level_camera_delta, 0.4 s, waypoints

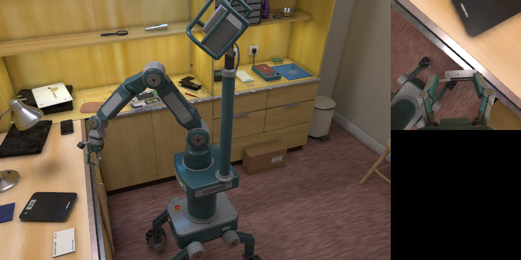R -505 985 1197, -20 90 -38, -89 0 46, 52. Base. Camera 1141, -1 56 83, 100 2 0

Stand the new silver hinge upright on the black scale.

R485506490500501500494 B500500501
